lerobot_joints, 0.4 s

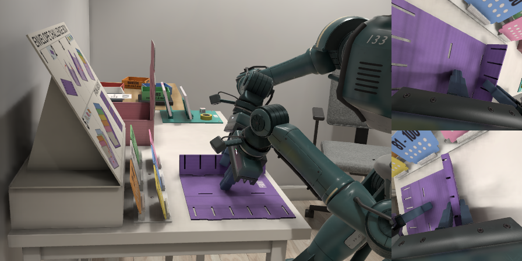R joints 56 40 -73 128 -136 81 86, 405 -68 36, 42 27 -87, 0 -95 -30, 17. L joints 30 27 -43 119 -134 85 62, 419 35 17, 28 -47 -84, 0 -87 48, 0. Torso joints 328. Base. Camera 629 999 414, -13 -95 -27, -99 13 4
{"right_j1.pos": 56.3, "right_j2.pos": 40.3, "right_j3.pos": -73.3, "right_j4.pos": 128.1, "right_j5.pos": -136.0, "right_j6.pos": 80.6, "right_j7.pos": 85.6, "right_grip.pos": 15, "left_j1.pos": 30.0, "left_j2.pos": 26.5, "left_j3.pos": -43.0, "left_j4.pos": 118.6, "left_j5.pos": -134.4, "left_j6.pos": 84.6, "left_j7.pos": 62.1, "left_grip.pos": 0, "t1.pos": 328.3, "forward.pos": 0.0, "left.pos": 0.0, "turn_left.pos": 0.0}

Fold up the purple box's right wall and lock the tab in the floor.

{"right_j1.pos": 57.7, "right_j2.pos": 36.2, "right_j3.pos": -75.4, "right_j4.pos": 125.8, "right_j5.pos": -137.2, "right_j6.pos": 85.4, "right_j7.pos": 85.8, "right_grip.pos": 10, "left_j1.pos": 29.5, "left_j2.pos": 26.3, "left_j3.pos": -43.9, "left_j4.pos": 116.9, "left_j5.pos": -135.0, "left_j6.pos": 84.2, "left_j7.pos": 61.6, "left_grip.pos": 0, "t1.pos": 327.3, "forward.pos": 0.0, "left.pos": -0.1, "turn_left.pos": 0.0}
